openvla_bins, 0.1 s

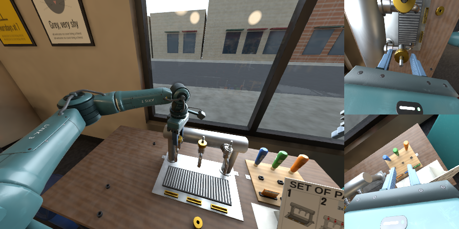R 513 66 335, 31 52 80, 82 29 -50, 31. L 27 105 507, 1 86 52, -44 47 -76, 48. Base. Head 15 30. Camera 607, 0 -86 -51

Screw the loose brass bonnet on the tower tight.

128 128 128 128 128 128 72 128 128 128 128 94 108 111 128 128 128 128 128
